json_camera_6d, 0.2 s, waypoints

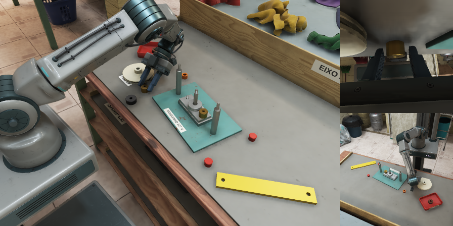R -94 -105 1001, -47 88 3, 79 43 -44, 39. Base. Camera 661, 0 -71 -70
{"arm": {"position": [-0.094, -0.105, 1.001], "rotation": [0.401, 0.186, 0.897, 0.787, 0.431, -0.441], "gripper": 0.039}, "base": [0.000, 0.000, 0.000]}

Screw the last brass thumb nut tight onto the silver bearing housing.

{"arm": {"position": [-0.097, -0.116, 0.987], "rotation": [0.714, -0.091, 0.694, 0.645, 0.470, -0.602], "gripper": 0.042}, "base": [0.000, 0.000, 0.001]}
